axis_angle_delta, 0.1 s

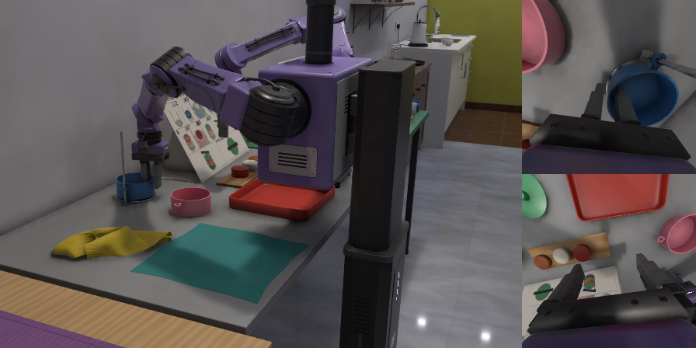R 392 -244 185, 0 0 -100, 0 100 0, 94. L 557 -60 48, 0 0 -100, 98 19 0, 24. Base. Camera -354 1262 577, 38 -88 -30, -92 -40 1

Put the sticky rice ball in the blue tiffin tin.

right position: 0.1 -0.5 -0.2; rotation: 0.01 0.01 1.00 1.5
left position: 0.0 0.0 0.5; rotation: 0.07 -0.99 0.09 0.1
base: 0.0 0.0 0.0
